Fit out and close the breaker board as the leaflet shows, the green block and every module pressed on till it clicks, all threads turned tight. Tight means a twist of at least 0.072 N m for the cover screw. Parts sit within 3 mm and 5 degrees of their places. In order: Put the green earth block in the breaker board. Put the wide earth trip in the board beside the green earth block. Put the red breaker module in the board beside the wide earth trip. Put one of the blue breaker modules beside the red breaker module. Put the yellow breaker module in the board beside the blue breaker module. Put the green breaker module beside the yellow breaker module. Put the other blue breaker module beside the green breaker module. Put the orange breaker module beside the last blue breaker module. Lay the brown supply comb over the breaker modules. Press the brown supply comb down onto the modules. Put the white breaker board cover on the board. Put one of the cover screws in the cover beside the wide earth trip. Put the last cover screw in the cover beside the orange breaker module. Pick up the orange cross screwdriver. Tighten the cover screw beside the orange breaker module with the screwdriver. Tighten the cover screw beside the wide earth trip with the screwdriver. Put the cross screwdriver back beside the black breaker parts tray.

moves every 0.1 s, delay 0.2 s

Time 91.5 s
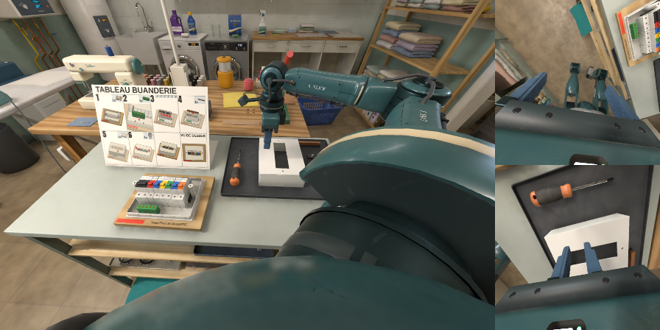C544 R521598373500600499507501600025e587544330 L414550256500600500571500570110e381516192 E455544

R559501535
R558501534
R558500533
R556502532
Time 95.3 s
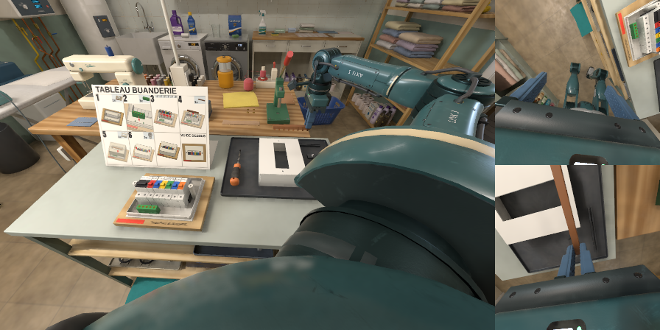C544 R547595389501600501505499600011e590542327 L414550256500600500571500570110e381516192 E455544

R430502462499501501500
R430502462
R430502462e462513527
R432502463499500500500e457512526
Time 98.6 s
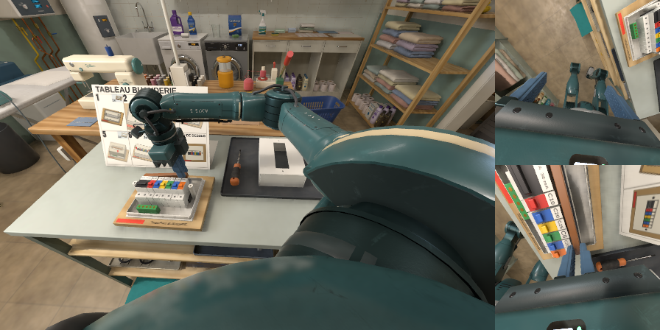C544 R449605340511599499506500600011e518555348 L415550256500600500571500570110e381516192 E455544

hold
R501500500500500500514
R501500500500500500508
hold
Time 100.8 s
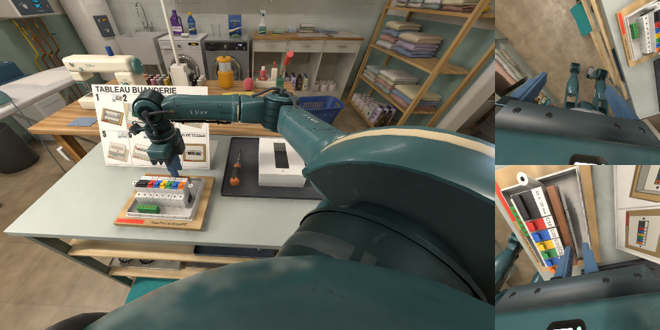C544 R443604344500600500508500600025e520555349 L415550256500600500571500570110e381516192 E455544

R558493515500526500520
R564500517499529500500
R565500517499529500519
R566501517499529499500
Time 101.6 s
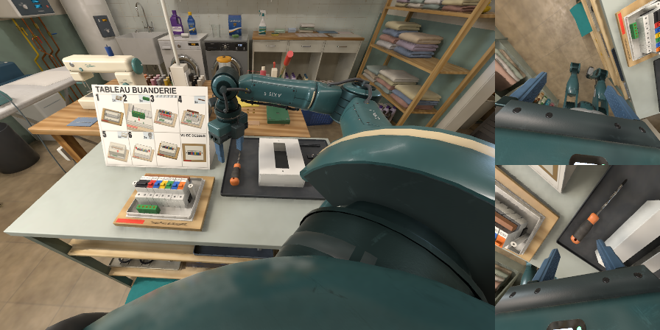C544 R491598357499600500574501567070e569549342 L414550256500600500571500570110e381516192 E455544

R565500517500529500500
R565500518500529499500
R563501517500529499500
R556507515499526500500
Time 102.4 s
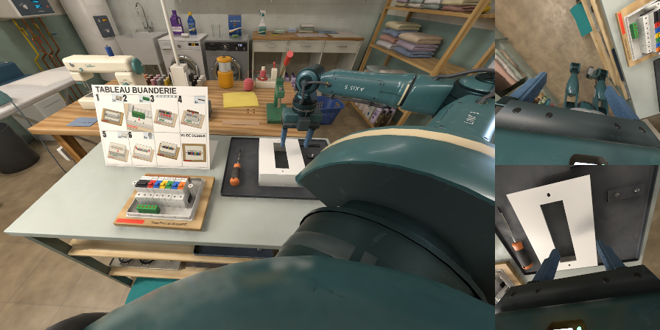C544 R542602371500600500600500494070e597539319 L414550256500600500571500570110e381516192 E455544

hold
hold
hold
R497507501500499500500
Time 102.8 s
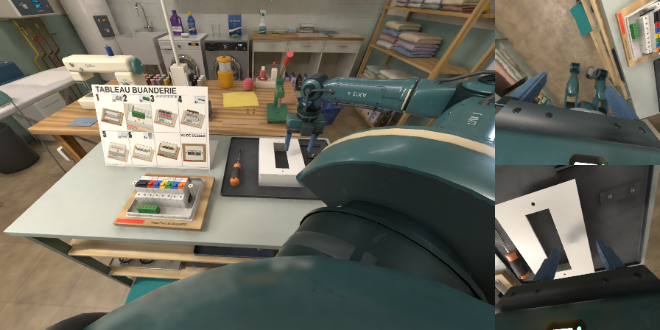C544 R543606371500600500600500494070e597539319 L414550256500600500571500570110e381516192 E455544

R495514502500498500500
R497517501
R499516500500500500460
R500510500500500500460
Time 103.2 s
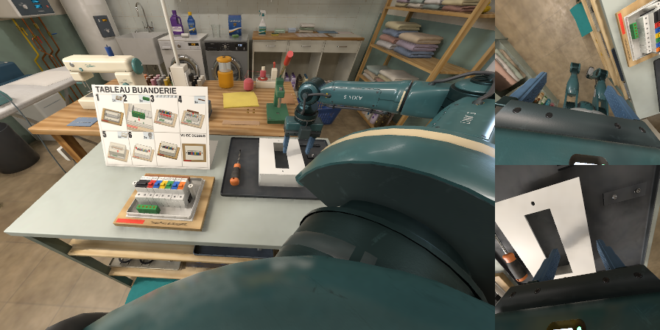C544 R542610371500600500600500495070e596540321 L415550256500600500571500570110e381516192 E455544

R500504500500500500460
R500501500501500500460
R500500500501500500490
R500500500500500500490
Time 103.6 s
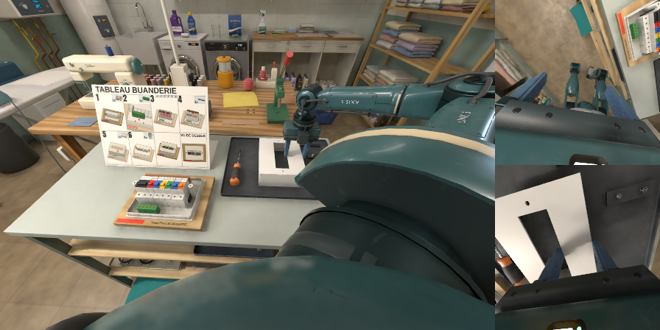C544 R542613371500600500600500495055e595540321 L415550256500600500571500570110e381516192 E455544

R500499500500500500490
R500492500
R500482500
R499468500500500501500
R499457500
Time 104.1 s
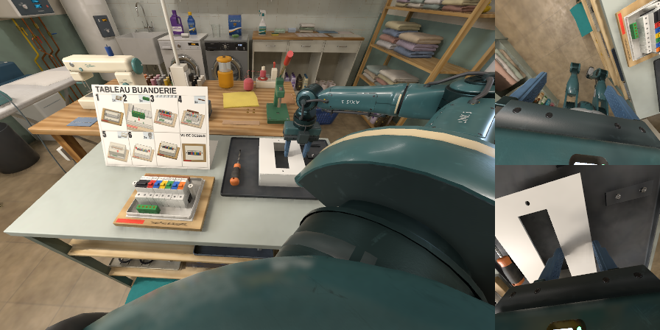C544 R542611371501600500600499495055e596539320 L414550256500600500571500570110e381516192 E455544

R498452499
R494454497500498500500
R478464490500490500500
R460477482500481500500
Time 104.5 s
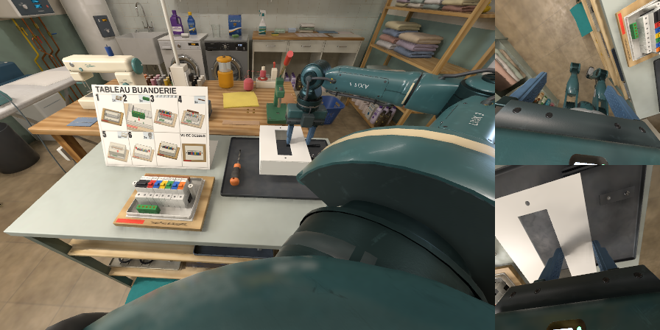C544 R541593371500600500600500495055e596539320 L414550256500600500571500570110e381516192 E455544

R447489476500475500500
R441496474500473500500
R438499474499472501500
R437500475499472501500e457512534
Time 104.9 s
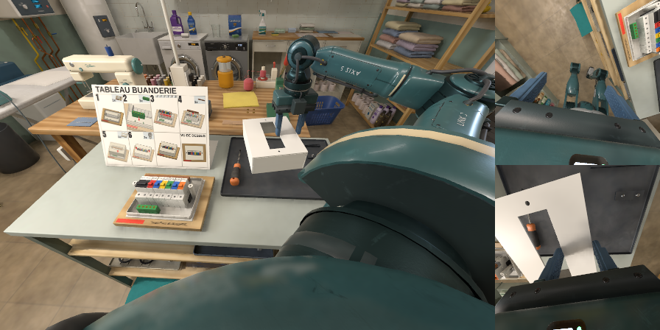C544 R520584362501600501596499530055e587543330 L415550256500600500571500570110e381516192 E455544

R437500478500472501500e451509532
R436499481500472501500
R435499484500471501500
R434500487500471501500
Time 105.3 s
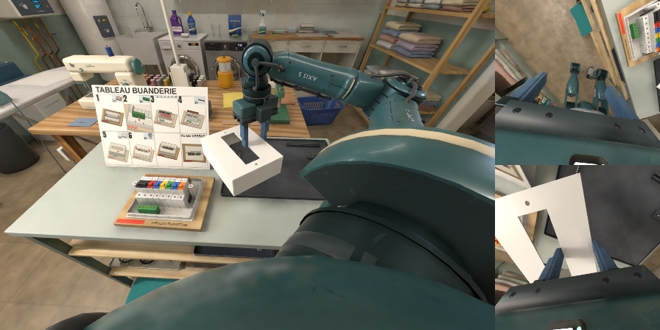C544 R496584353501600500578499562055e565548344 L414551256500600500571500570110e381516192 E455544

R434500491500472501500e435501513
R433499493500473501500e437490508
R435499495500473501500
R439498496500474501500
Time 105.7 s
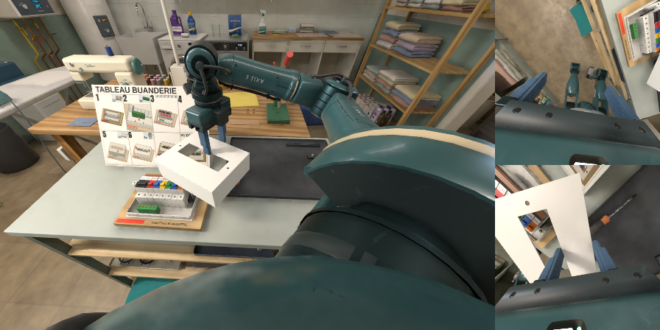C544 R468585348501600500545500589055e537548351 L415551256500600500571500570110e381517192 E455544

R449498497500479501500
R460500498501485501500
R470502499500492501500
R479506500
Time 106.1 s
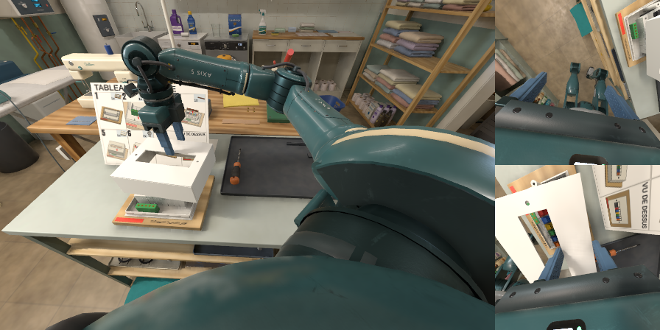C544 R443583346501600500511500599055e515544348 L415549256500600500572500570110e381515192 E455544

R488516500500500501500
R496525500
R500525500
R501520501
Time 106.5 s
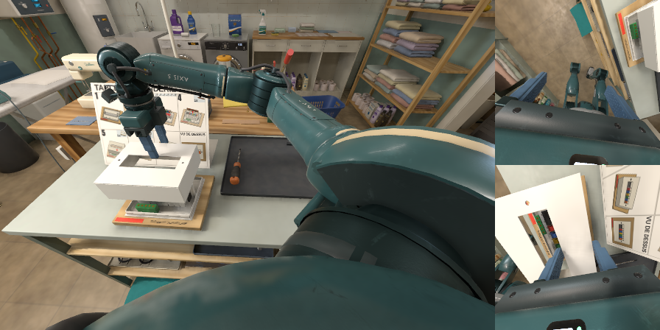C544 R435588345500600500507499600055e510547347 L415549256500600500571500570110e381515192 E455544

R500511500
R500503500
hold
hold
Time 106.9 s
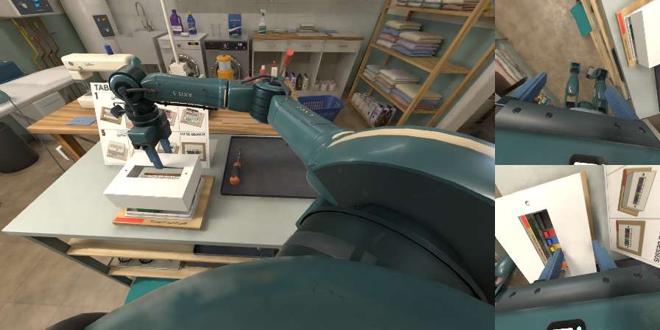C544 R435595346500600500507500600055e510549347 L415549256500600500571500570110e381515192 E455544

R500505500499501500500
R500510500
R500513500
R500513500
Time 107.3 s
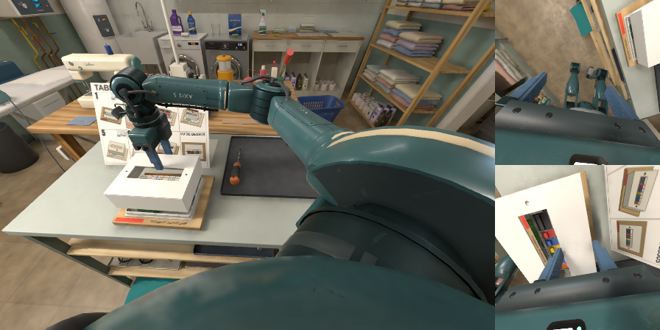C544 R435597346500600500508500600055e511551347 L414549256500600500571500570110e381515192 E455544

R500512500499500501500
R500510500
R501509500
R500508500
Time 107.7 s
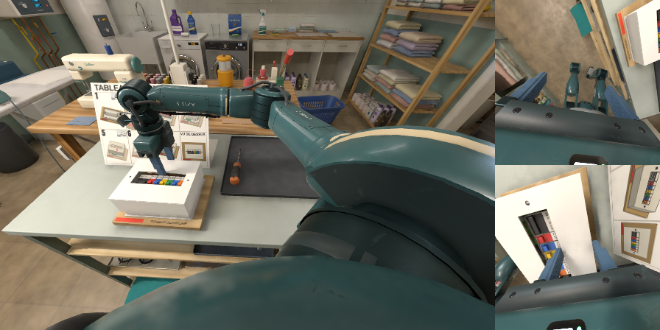C544 R435603346499600499508501600055e511553347 L414549256500600500571500570110e381515192 E455544

R500505500
hold
hold
R500499500
R500499500501500500514
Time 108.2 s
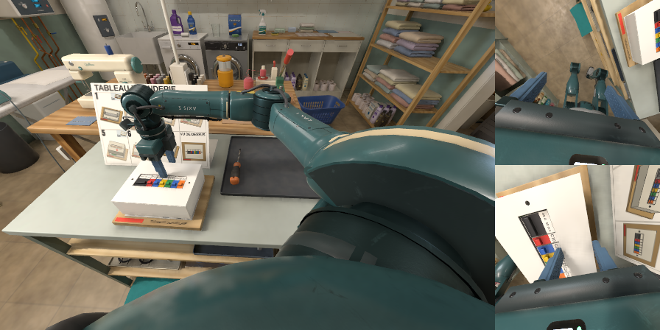C544 R435605346499600499508501600055e511554347 L414549256500600500571500570110e381515192 E455544

R500499500501500500508
hold
hold
R500498500
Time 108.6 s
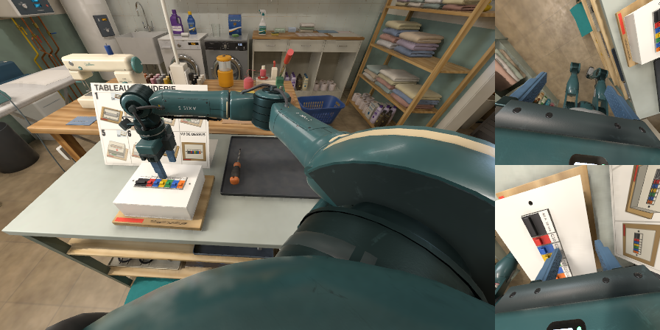C544 R435605346499600500507500600063e511554347 L414549256500600500571500570110e381515192 E455544

R500493500
R500488498500500500503
R499489487
R498493476
R497498471500500499500
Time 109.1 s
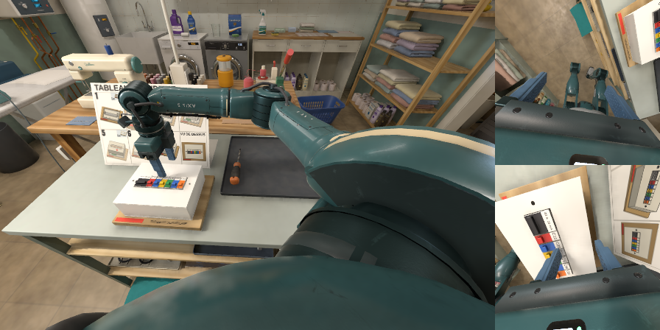C544 R435601345499600500508500600066e511552347 L414549256500600500571500570110e381515192 E455544

R497503473
R499510483
R500514493
R500513498
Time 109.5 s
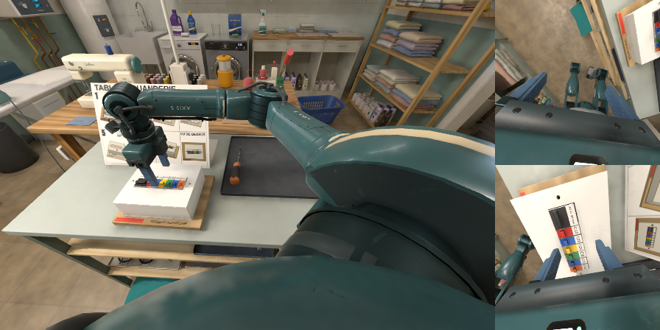C544 R434601334500600500508500600066e509554346 L415549256500600500571500570110e381515192 E455544

R500510500
R500505500
R500503500
hold
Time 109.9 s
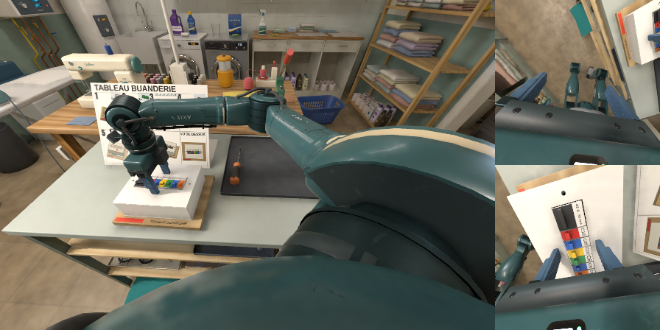C544 R434606333500600500508500600066e509555346 L414549256500600500571500570110e381515192 E455544

hold
R500495500
R503487501499500500493
R513478506
R528476512500500500483
R546484519
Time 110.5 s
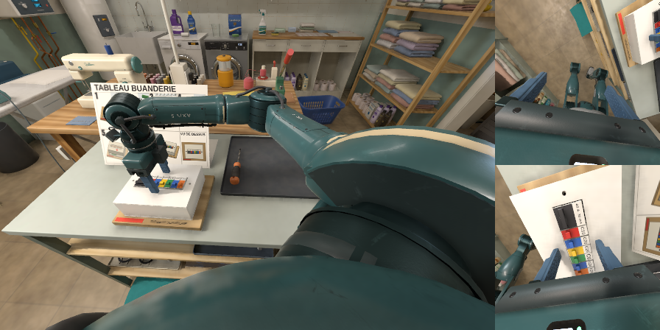C544 R436602333500600500508500600059e511553347 L415549256500600500571500570110e381515192 E455544

R560495524500500500479
R567501527
R568500527500500500485
R569500527
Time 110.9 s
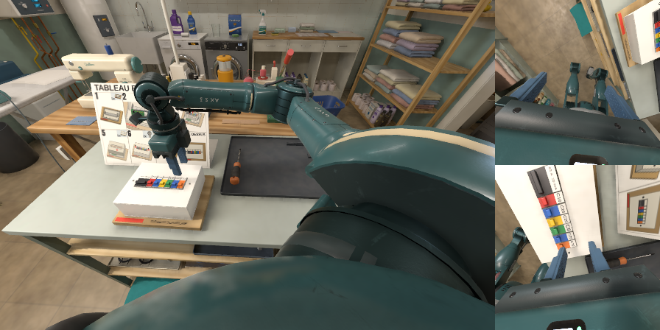C544 R457597342500600500508500600032e535551350 L414549256500600500571500570110e381515192 E455544

R569501528
R569501528
R568500528
R568500528
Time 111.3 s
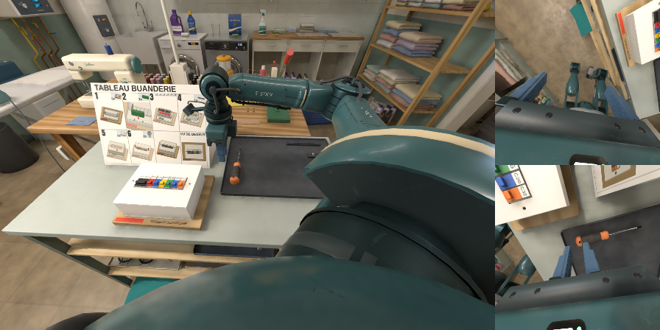C544 R486597354499600500508500600021e565549344 L414549256500600500571500570110e381515192 E455544

R568500528
R567500527
R564500526
R562500525501499500500
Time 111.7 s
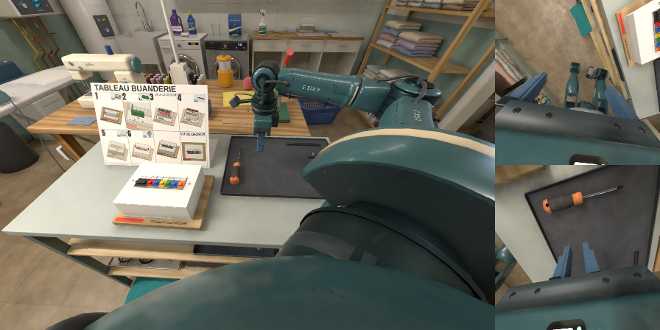C544 R516597366500600499508501600021e586544331 L414549256500600500571500570110e381515192 E455544

R561500525e522494477
R561500525
R559501525
R555505523
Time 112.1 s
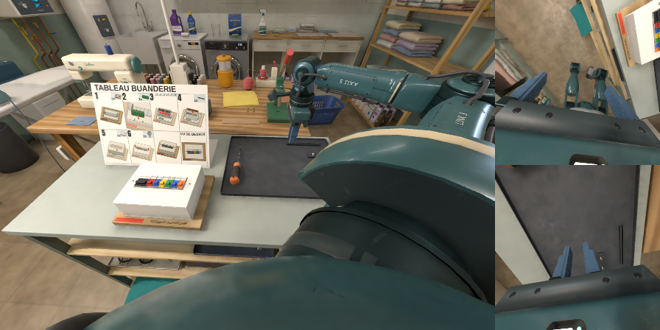C544 R543596377499600500507500600021e596541321 L414549256500600500571500570110e381515192 E455544

R548511519
R533523513
R516533507
R504531503
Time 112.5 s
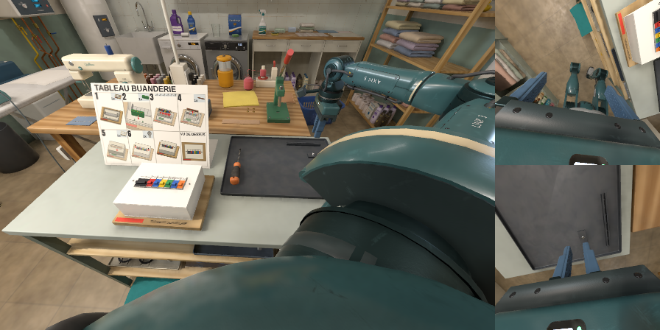C544 R565600386499600499507501600021e598539318 L414549256500600500571500570110e381515192 E455544

R501522501
R500511500
hold
hold
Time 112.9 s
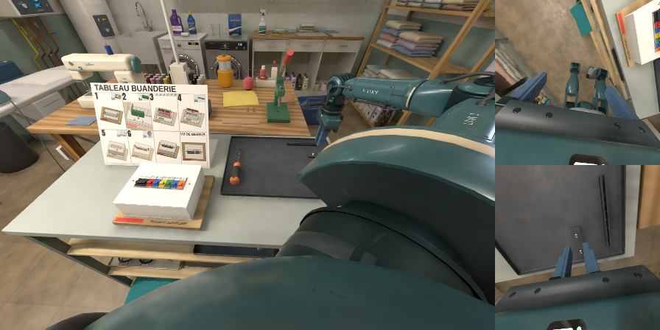C544 R568612387500600499507501600021e597540319 L414549256500600500571500570110e381515192 E455544

hold
R498506499
R497512498
R497520498
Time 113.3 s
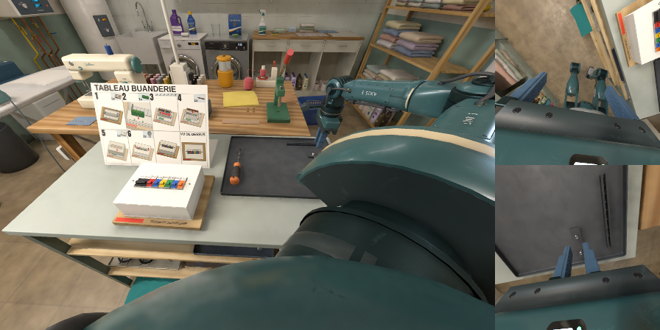C544 R567613387500600500507500600021e597540319 L414549256500600500571500570110e381515192 E455544

R498524499
R499522500
R500515500501500500478
R500508500
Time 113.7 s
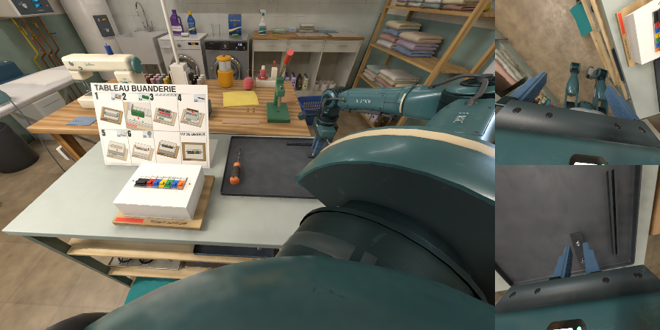C544 R566622386500600499506501600021e595541321 L415549256500600500571500570110e381515192 E455544

hold
hold
hold
hold
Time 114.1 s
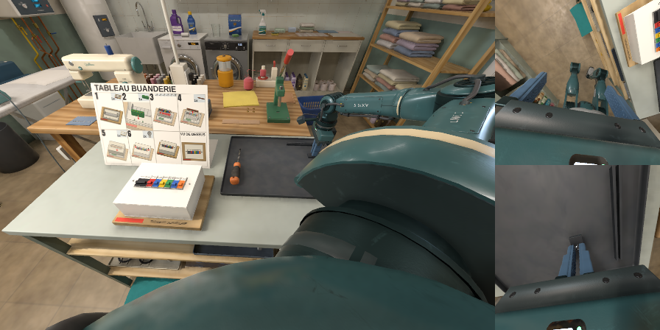C544 R566624386500600500506500600008e595541322 L414549256500600500571500570110e381515192 E455544

R500499500
R500492500
R500483500
R500470500e506500493
R500461499e506502493
R499455499
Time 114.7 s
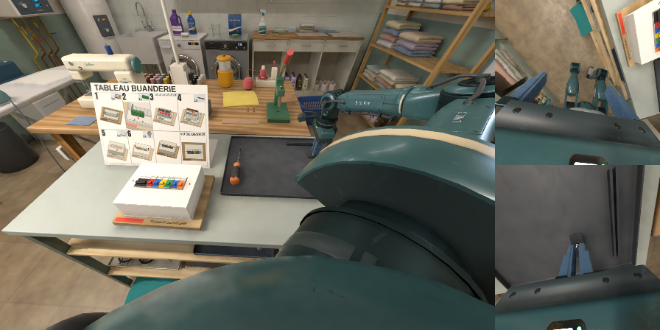C544 R566619386500600500506500600008e596540320 L414549256500600500571500570110e381515192 E455544

R494455498
R480464493
R462476487499500500500
R445488482
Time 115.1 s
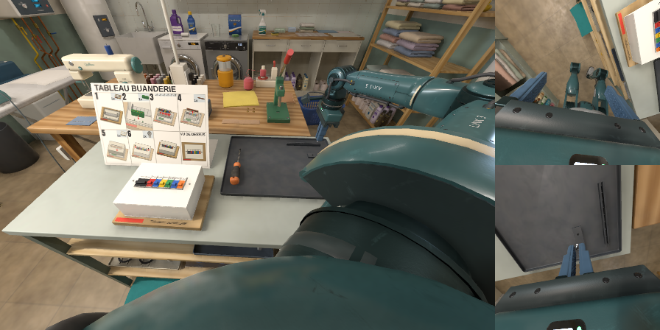C544 R564600386500600501507499600008e598540317 L414549256500600500571500570110e381515192 E455544

R434496478
R430500476499500500500
R429501476
R429501476
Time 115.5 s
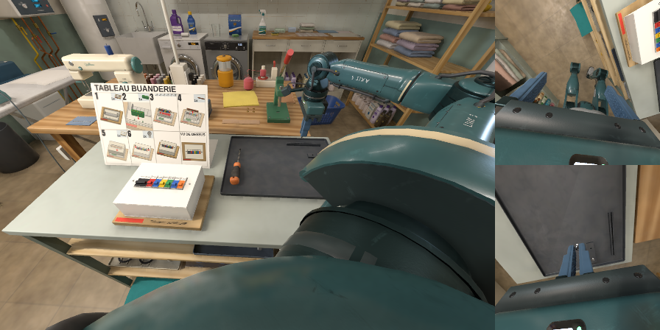C544 R540595377500600500507499600008e592542325 L414549256500600500571500570110e381515192 E455544

R430500476
R430500476
R430500476499500500500e449509531
R429500476
